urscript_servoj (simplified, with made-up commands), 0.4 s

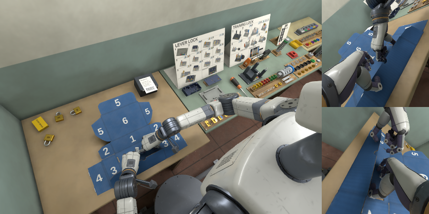R joints 35 22 -79 97 37 -49 4, 387 64 -2, -1 -1 -100, 36 93 -1, 27, tips 17 17 107, 16 76 107, 6 44 74, -10 40 66, -21 39 59. L joints -15 42 -20 119 46 -38 -20, 382 163 46, 16 -17 -97, -68 69 -23, 27, tips 16 -18 106, 16 -77 108, 6 -44 74, -10 -40 66, -21 -39 60. Torso joints 799. Base. Camera 197 306 934, 32 -43 -84, -67 -73 12
right: servoj([0.6143, 0.3854, -1.3723, 1.6990, 0.6393, -0.8520, 0.0751])
right: rq_move(183)
right: set_thumb([0.017, 0.017, 0.107])
right: set_index([0.016, 0.076, 0.107])
right: set_middle([0.006, 0.044, 0.074])
right: set_ring([-0.010, 0.040, 0.066])
right: set_little([-0.021, 0.039, 0.059])
left: servoj([-0.2681, 0.7292, -0.3507, 2.0828, 0.8061, -0.6612, -0.3451])
left: rq_move(183)
left: set_thumb([0.016, -0.018, 0.106])
left: set_index([0.016, -0.077, 0.108])
left: set_middle([0.006, -0.044, 0.074])
left: set_ring([-0.010, -0.040, 0.066])
left: set_little([-0.021, -0.039, 0.060])
set_torso([0.799])
set_base([0.000, 0.000, 0.0000])

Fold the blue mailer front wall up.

right: servoj([0.6143, 0.3759, -1.3870, 1.6554, 0.6585, -0.8398, 0.0509])
right: rq_move(168)
right: set_thumb([0.015, 0.016, 0.107])
right: set_index([0.014, 0.083, 0.112])
left: servoj([-0.2003, 0.7032, -0.3865, 1.9937, 0.8404, -0.6320, -0.3819])
left: rq_move(186)
left: set_thumb([0.013, -0.018, 0.105])
set_torso([0.798])
set_base([0.000, 0.000, 0.0006])
